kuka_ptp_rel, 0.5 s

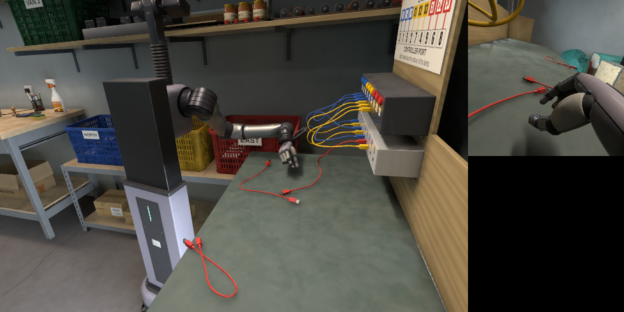R joints 48 -13 -98 104 66 -78 119, 173 -502 55, -37 -57 -73, -93 22 30, 11, tips 12 23 105, 13 56 105, 5 37 62, -9 34 55. Torso joints 743. Base. Camera -775 -795 521, 79 48 -39, 49 -87 -7

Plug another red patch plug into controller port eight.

PTP_REL {A1 0.01, A2 0.01, A3 0.08, A4 0.14, A5 0.09, A6 0.12, A7 -0.11}
GRIP(10.6)
SET_base({forward -80.1, left -4.9, turn_left 1.13})
